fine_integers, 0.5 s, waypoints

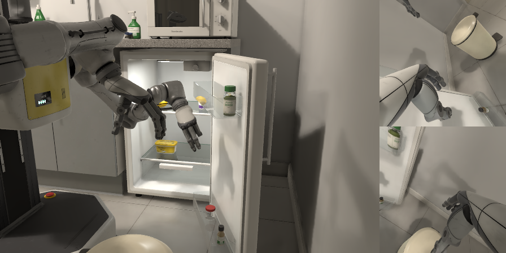R 478 -140 679, 0 0 -100, 100 0 0, 104, tips 9 -10 133, 25 112 135, 7 113 135, -11 113 131. L 543 250 521, 39 12 -91, -37 93 -3, 53, tips 13 -16 134, 26 -85 135, 7 -86 135, -11 -44 71. Camera 787 -886 909, -22 94 -26, 97 22 0
47842,-14029,67904,-22204,-22209,33,10370,876,-996,13308,2490,11224,13492,654,11267,13535,-1139,11307,13135,54291,24964,52136,-5294,26741,633,5299,1299,-1631,13371,2558,-8537,13549,670,-8563,13514,-1066,-4350,7136

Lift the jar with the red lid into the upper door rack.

47862,-14034,67909,-22207,-22215,21,10370,877,-993,13308,2491,11222,13493,654,11266,13535,-1140,11305,13136,54442,34015,34058,-5156,26619,1060,5278,1328,-1626,13374,2546,-8467,13549,666,-8596,13509,-1065,-4350,7146
